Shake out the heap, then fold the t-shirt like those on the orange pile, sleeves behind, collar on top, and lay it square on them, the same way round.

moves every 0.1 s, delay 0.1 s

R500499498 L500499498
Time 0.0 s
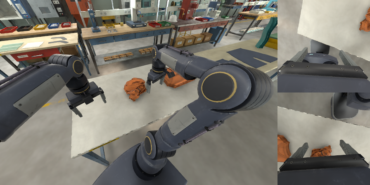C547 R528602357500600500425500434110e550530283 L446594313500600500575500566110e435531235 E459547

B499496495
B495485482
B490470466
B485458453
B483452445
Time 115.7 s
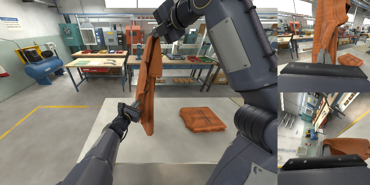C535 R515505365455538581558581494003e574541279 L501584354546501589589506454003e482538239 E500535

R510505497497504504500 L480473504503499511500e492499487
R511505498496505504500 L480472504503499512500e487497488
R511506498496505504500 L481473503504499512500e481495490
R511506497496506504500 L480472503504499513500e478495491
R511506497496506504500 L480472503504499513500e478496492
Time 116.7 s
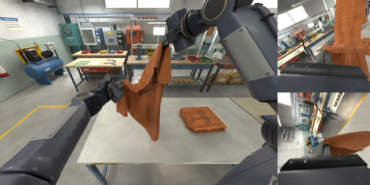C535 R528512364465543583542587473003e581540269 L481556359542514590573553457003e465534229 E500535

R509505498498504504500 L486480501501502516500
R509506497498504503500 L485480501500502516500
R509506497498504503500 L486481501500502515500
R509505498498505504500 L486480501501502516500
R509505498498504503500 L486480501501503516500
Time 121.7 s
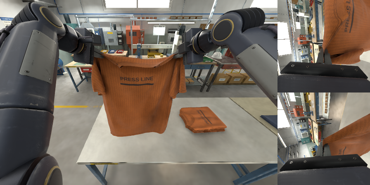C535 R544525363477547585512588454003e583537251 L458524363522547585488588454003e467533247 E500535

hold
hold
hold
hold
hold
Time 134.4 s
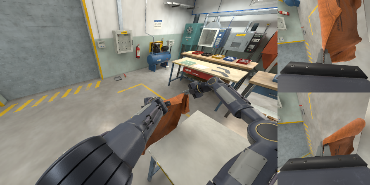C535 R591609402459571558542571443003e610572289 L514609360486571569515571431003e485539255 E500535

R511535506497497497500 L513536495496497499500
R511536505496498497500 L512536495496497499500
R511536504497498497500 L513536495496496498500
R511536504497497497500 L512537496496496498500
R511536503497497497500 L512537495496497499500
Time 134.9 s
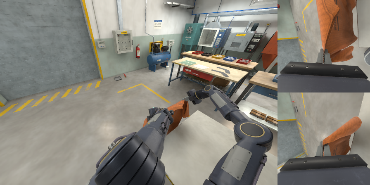C535 R598630406459576550549565442003e611583297 L522630358483576563522565427003e498547260 E500535

R510537503497497497500 L510537495496497499500e521520511
R510537502497498497500 L510536495496496499500e520521511
R509537502497498497500 L510537495496496499500e518521513
R509537501497497497500 L509538494496497499500e517522513
R509538500497497497500 L508539494496497498500e516522513
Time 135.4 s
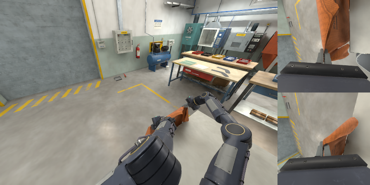C535 R604651408460581543555559441003e609596305 L529651356480581556528559424003e508558266 E500535

R509538499497498497500 L507538494496496498500e515523513
R506532499498498497500 L506533495496497499500
R504524499499498497500 L504525495497498499500
R503513498499499498500 L501514497
R501504498 L500504498
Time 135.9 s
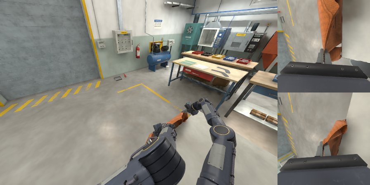C535 R608669407462585538560553441003e605609311 L532669354479585549533553422003e516569272 E500535

L499499498
hold
hold
hold
hold
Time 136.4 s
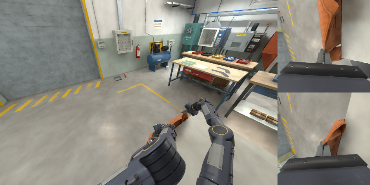C535 R608670407462585537560553440003e604610312 L533670354480585549533553422003e516569272 E500535

E493504
E471519
E439540
E412559
E402566
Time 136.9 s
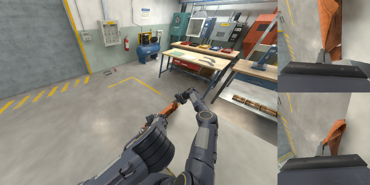C541 R579667423457585531569553450003e590607328 L512667359472585546545553428003e509567275 E491541

E413559
E442539
hold
hold
hold
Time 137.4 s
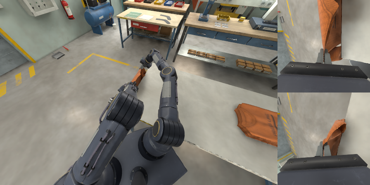C555 R504662442449585514582553478003e548602357 L465662358458585533567553449003e491562279 E470555

hold
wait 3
B497498500
B492494500
B486490500
B479486500
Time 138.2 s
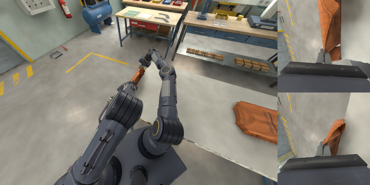C555 R503662442449585513582553479003e549602357 L464662358458585532568553449003e492561278 E470555

B473481500
B468477500
B463473500
B459470500
B455468500
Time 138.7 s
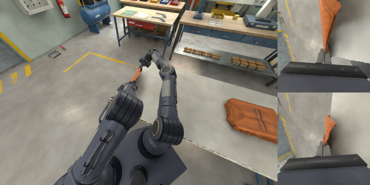C555 R503662442449585513582553479003e548602357 L464662358458585532568553449003e491561278 E470555

B451465500
B448463499
B444461499
B443460500
B442458500
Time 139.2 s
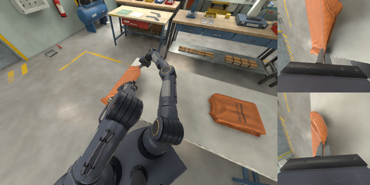C555 R503662442449585513582553479003e548602357 L464662358458585532568553449003e491561278 E470555

B442458500
B444460500
B444461499
B446462499
B450464500
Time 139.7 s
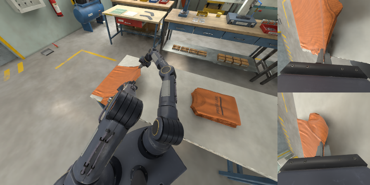C555 R502662442449585513582553479003e551602355 L464662358458585532568553449003e494562277 E470555

R499499499 B453466500
B456469500
B460472500
B465475500
B471479500
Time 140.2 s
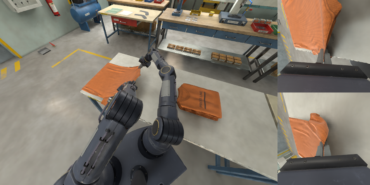C555 R502662442449585513582553479003e547602357 L463662358458585532568553449003e490562279 E470555

B476483500
B482487500
B489492500
B495497500
hold
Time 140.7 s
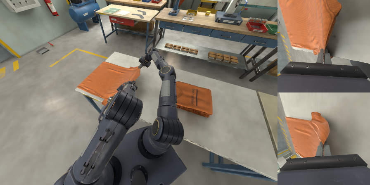C555 R502662442449585513582553479003e546602358 L463662358457584532568553449003e490562279 E470555

hold
hold
hold
hold
hold
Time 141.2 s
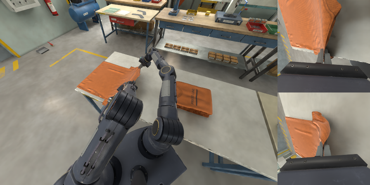C555 R502662442449585513582553479003e547602357 L464662358458585532568553449003e491561279 E470555

hold
R500498498
hold
hold
hold
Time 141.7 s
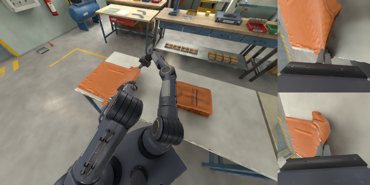C555 R502662442449585513582553479003e547602357 L464662358458585532568553449003e491561279 E470555

hold
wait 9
Le490497505
Le481493508
Le478493509
Le478494509
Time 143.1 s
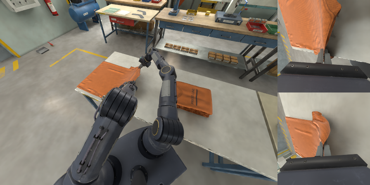C555 R502662442449585513582553479003e547602357 L464662358458585532568553449003e487560280 E470555

Le477495510
Le476496510
R503500497 L503500497e484498507
R509500494501500501500 L509500495501500501500e499501501
R517500491501500502500 L516501491502500502500e512503496
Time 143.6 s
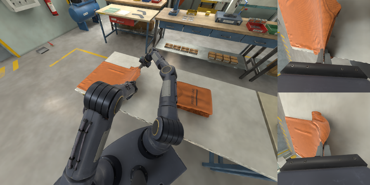C555 R503662441449585513582553479003e549602357 L465662357458584533568554450003e476557284 E470555

R523502488501500503500 L523503487502500502500e521505493
R527503486501500503500 L527503486502500503500
R527502486501500504500 L527503486502499503500
R528502486501500504500 L527503486502499503500
R527503486501500504500 L526504486501500503500
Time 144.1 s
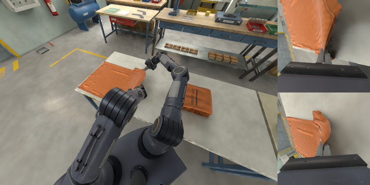C555 R516664435443581515578559480003e565599352 L478664352453581536565559452003e487559280 E470555

R527503486502500503500 L526503486502500503500
R528503485501500503500 L527503486502500503500
R527502486501500504500 L527503486502500503500
R528503486501500504500e524511486 L527504485502499503500
R524502488501500503500e522517487 L524503487502499502500
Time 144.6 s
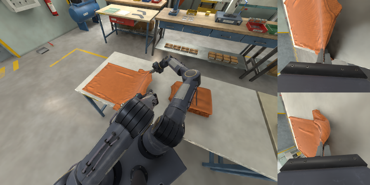C555 R531666428438577516574564481003e579599345 L493666345448576539561565454003e498564274 E470555

R519502490501500502500e518518488 L519502490501500502500
R511501493501500502500 L511501493501500501500
hold
L500499498
hold
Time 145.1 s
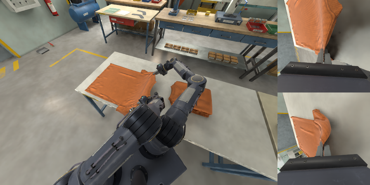C555 R539667425435574517572567481003e587605339 L500667341446574540560567456003e504568270 E470555

hold
hold
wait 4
R501503499 L500504498
R502509498500501500500 L501509498
R502515497500502500500e502515499 L503515498e502513508
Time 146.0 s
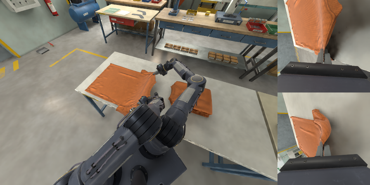C555 R539668425435574517572567481003e587605339 L501668341446574540560567456003e504568270 E470555

R503518497e503519498 L504519497e499514512
R504520497500502500500e502520498 L503521497e498515513
R504520497e501519498 L503521497e501516510
R504520497501502499500e501520497 L504521497e501517509
R503520497501502499500e500520497 L504520497500500500500e499518511
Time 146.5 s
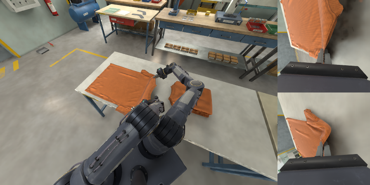C555 R540679424436574518571567479003e588614338 L502679341446574540560567456003e505575275 E470555

R502516497 L502516497e498514510
R502511498500501500500 L501511498e499511507
R501505498 L501505498e499506504
hold
hold
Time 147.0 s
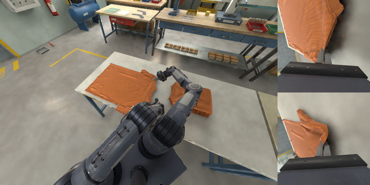C555 R542687423437575520571566478003e589620337 L504687340446574540560567456003e504581279 E470555

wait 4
R500499499500500501510 L499499499500500500510
R500499499500500501507 L499499499500500500507
hold
hold
hold
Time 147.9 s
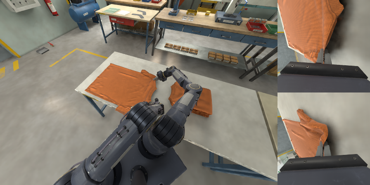C555 R542687423436574519571567478007e589621337 L504687340446574540560567456003e504581279 E470555

hold
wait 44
R500498499500500500509 L500500498500500500509
hold
hold
R499499498
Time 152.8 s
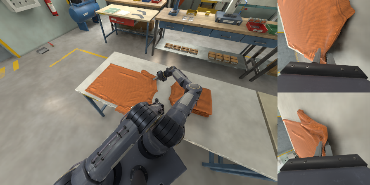C555 R542687423436574519571567477009e588621337 L504687340446574539560567456018e504581279 E470555

hold
hold
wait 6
R499497498 L499499499
hold
hold
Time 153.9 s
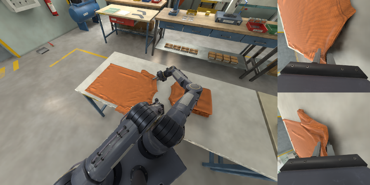C555 R542686423436574520571567477018e589620337 L504687340446574540560567456018e504581279 E470555

L500499499
hold
R500498498500500500503 L500499499500500500504
R503496498 L502497498498502498500
R507493497501500500509 L504494497496504495512
R511489496 L505490496494505492500
R512485495500500499506 L506487497493506490508
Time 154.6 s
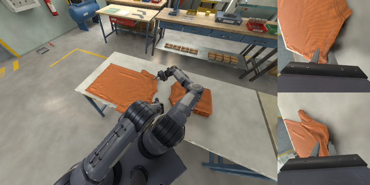C555 R543685422436574520571567478027e590620336 L505685340450578539561563452028e502578280 E470555

R511482495499502498500 L505484497492508491500
R509480495498505497505 L503481498492510492504
R507479495498508496500e510482492 L502479499493511493500
R507477495498509494505 L501477500493512494505
R505475494497509494500 L500476500493512495500
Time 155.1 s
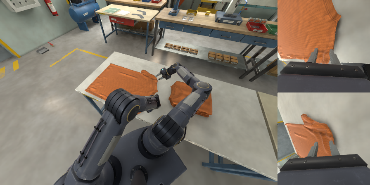C555 R549676421441577523572563471038e595611332 L507676339469589533560545434040e488565283 E470555

R504473494497510494505 L499473500493512495504
R502472493498509494500 L498472501493512495500
R501471493498509494500 L498471502493512495500
R500475494498507495500 L497477501495509496500
R500483495498505497500 L497484501497506498500
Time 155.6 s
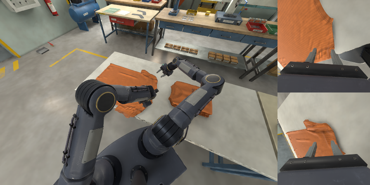C555 R551660418456585529572552454048e597592328 L507661340487596525544529415049e470555286 E470555

R500491496 L499491500498503499500
R500496498500500499503 L500497499
hold
R499499499500500500500
hold
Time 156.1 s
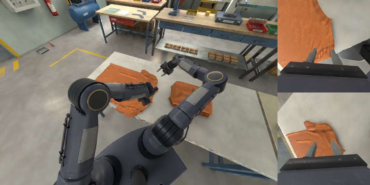C555 R551657417459587529572550451051e596586327 L507658341489597523541526413049e465554286 E470555

hold
hold
B501502498
B502507491
B505515481
B509524471
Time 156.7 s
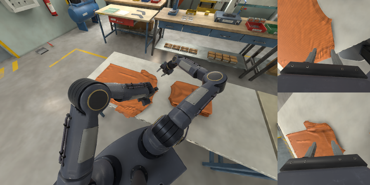C555 R551657417459587529571550451051e595586326 L507658340489597523541526413049e465554286 E470555

B512532462
B515538453
B518544445
B520549438
B521553433
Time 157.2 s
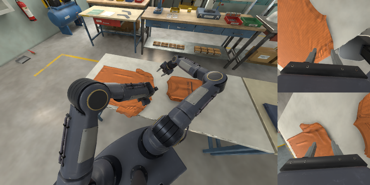C555 R551657417459587529572550451051e595586327 L506658341489597524541526413049e464554286 E470555

B523557429
B525560426
B526561423
B527563420
B526562422
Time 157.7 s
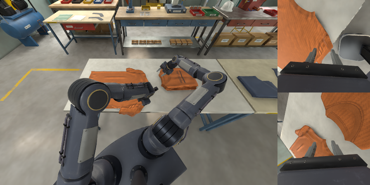C555 R551657417459587529571550451051e596586327 L506658341489597524541526413049e465554286 E470555

B525561424
B525560425
B523557430
B521552436
B519548440
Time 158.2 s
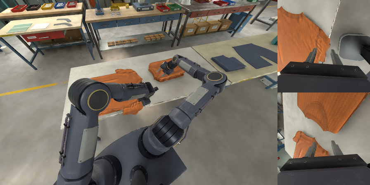C555 R551657417459587529572550451051e597587327 L507658341489597524541526413049e466554286 E470555

B517542447
B513534458
B510527466
B508520475
B505513484
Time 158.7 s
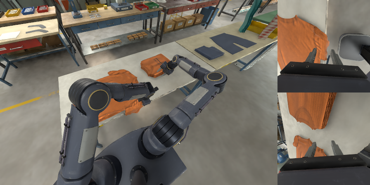C555 R552657417459587529572550451051e597587327 L507658341489597524541526413049e466554286 E470555

hold
hold
hold
hold
hold
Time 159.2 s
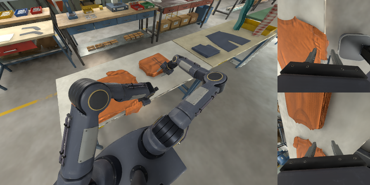C555 R551657417459587529571550451051e596587327 L507658341489597523541526413049e465554286 E470555

hold
hold
hold
E510501
E535503
E567506
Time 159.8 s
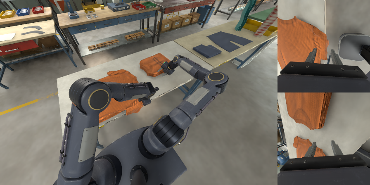C555 R556657416460587530570550449051e598586325 L509658340489597524539526412049e466554287 E471555

E592509
E598510
E582508
E551505
hold
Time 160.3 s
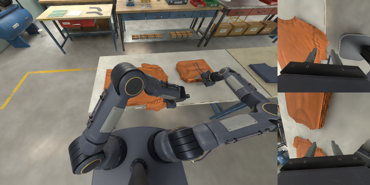C557 R630656375477587544541550424051e629586274 L556657327501597526497526403049e494553297 E497558

hold
hold
hold
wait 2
R495498497499501500500 L490497503
R490498495498502499497 L479495507499499500500
